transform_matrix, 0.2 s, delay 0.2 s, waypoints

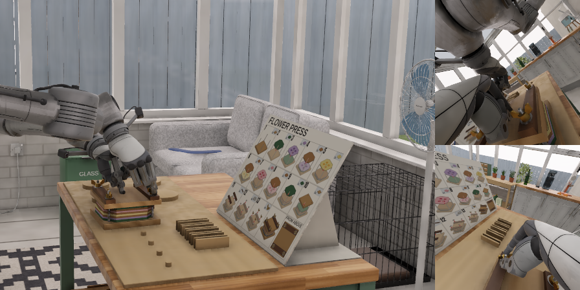R 696 -40 99, 38 3 -93, 9 -100 0, 1, tips 17 39 134, 17 63 135, 7 48 68, -11 47 60. L 639 24 84, 22 -54 -81, -29 76 -59, 0, tips 23 -48 87, 20 -49 134, 6 -47 81, -10 -43 72. Base. Camera 274 -1629 526, 34 92 -19, 94 -34 3
right matrix: 0.922 0.095 0.375 0.696 0.089 -0.995 0.034 -0.040 0.377 0.002 -0.926 0.099; gripper: 0.001; thumb: 0.017 0.039 0.134; index: 0.017 0.063 0.135; middle: 0.007 0.048 0.068; ring: -0.011 0.047 0.060
left matrix: -0.931 -0.291 0.221 0.639 -0.365 0.757 -0.542 0.024 -0.009 -0.585 -0.811 0.084; gripper: 0.000; thumb: 0.023 -0.048 0.087; index: 0.020 -0.049 0.134; middle: 0.006 -0.047 0.081; ring: -0.010 -0.043 0.072
base: 0.000 0.000 0.000

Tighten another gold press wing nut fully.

right matrix: 0.923 0.096 0.372 0.697 0.088 -0.995 0.039 -0.041 0.374 -0.003 -0.928 0.098; gripper: 0.003; thumb: 0.017 0.038 0.134; index: 0.017 0.064 0.135; ring: -0.011 0.046 0.060
left matrix: -0.932 -0.294 0.213 0.638 -0.363 0.764 -0.534 0.024 -0.006 -0.575 -0.818 0.073; thumb: 0.022 -0.048 0.086; index: 0.021 -0.039 0.128; ring: -0.011 -0.044 0.072
